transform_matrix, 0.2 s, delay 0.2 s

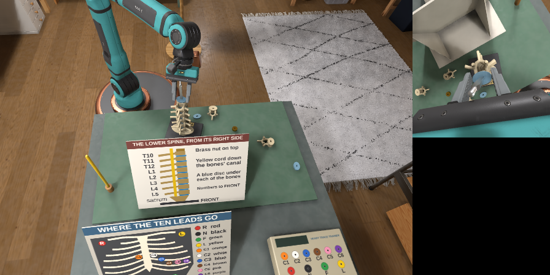R 207 594 271, 38 19 -90, 44 -90 0, 40. Base. Camera 672 1024 989, -45 -29 -84, -60 80 4
matrix: 0.810 0.443 0.385 0.207 0.399 -0.896 0.192 0.594 0.430 -0.002 -0.903 0.271; gripper: 0.040
base: 0.000 0.000 0.000

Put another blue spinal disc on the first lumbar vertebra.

matrix: 0.810 0.443 0.385 0.207 0.400 -0.896 0.192 0.594 0.430 -0.001 -0.903 0.269; gripper: 0.057
